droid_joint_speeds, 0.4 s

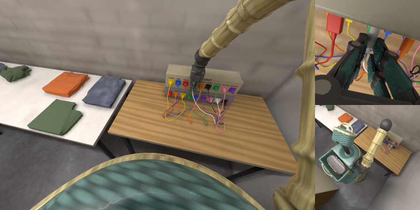R joints 136 -7 14 95 -9 -39 17, 782 -35 180, 3 0 -100, 8 -100 0, 12. Torso joints 678. Base. Camera 124 22 703, 63 19 -76, 30 -96 0

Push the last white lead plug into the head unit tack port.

[-0.04, 0.00, 0.00, -0.07, 0.00, -0.04, -0.01, 1.00, 0.000, 0.000, 0.000, 0.000]
